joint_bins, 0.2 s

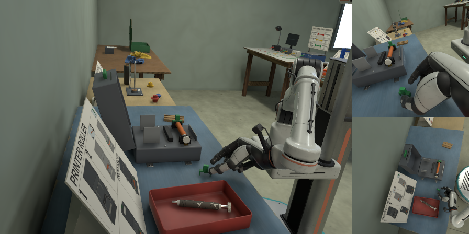R joints -64 42 74 -92 129 147, 513 395 48, 73 -23 -65, -28 -96 1, 21, tips 22 37 176, 21 97 178, 9 62 105, -14 57 94, -30 56 85. Torso joints 398. Camera 756 1184 527, -12 -92 -37, -99 10 7

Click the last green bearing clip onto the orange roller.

132 132 125 131 123 132 32 128 129 128 128 126 128 128 128 128 128 128 128 128 128 128 128
